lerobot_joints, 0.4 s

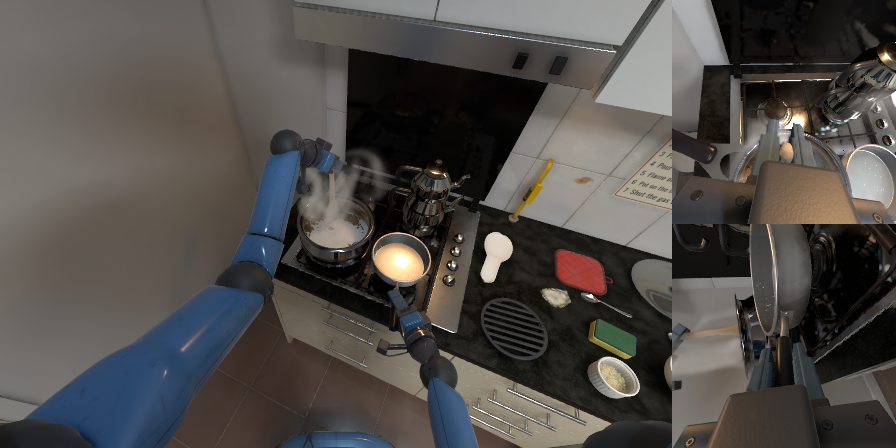R joints -1 -26 108 51 -17 26, 472 -159 165, 92 24 -31, -25 -25 -94, 22. L joints -10 46 67 23 -69 -29, 793 1 367, 58 -48 -66, -64 -77 1, 14. Torso joints 839. Base. Head 0 50. Camera 108 0 911, 64 0 -77, 0 -100 0
{"right_j1.pos": -0.7, "right_j2.pos": -25.7, "right_j3.pos": 108.4, "right_j4.pos": 51.2, "right_j5.pos": -17.2, "right_j6.pos": 25.7, "right_grip.pos": 24, "left_j1.pos": -10.4, "left_j2.pos": 45.8, "left_j3.pos": 66.7, "left_j4.pos": 23.4, "left_j5.pos": -69.4, "left_j6.pos": -28.6, "left_grip.pos": 15, "t1.pos": 839.3, "forward.pos": 0.0, "left.pos": 0.0, "turn_left.pos": 0.0, "pan.pos": 0.1, "tilt.pos": 50.0}

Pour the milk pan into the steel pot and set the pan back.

{"right_j1.pos": -0.6, "right_j2.pos": -25.4, "right_j3.pos": 106.4, "right_j4.pos": 57.0, "right_j5.pos": -16.2, "right_j6.pos": 19.6, "right_grip.pos": 1, "left_j1.pos": -7.6, "left_j2.pos": 43.8, "left_j3.pos": 70.5, "left_j4.pos": 24.9, "left_j5.pos": -72.0, "left_j6.pos": -30.3, "left_grip.pos": 0, "t1.pos": 839.3, "forward.pos": 0.0, "left.pos": 0.0, "turn_left.pos": 0.0, "pan.pos": 0.2, "tilt.pos": 49.9}
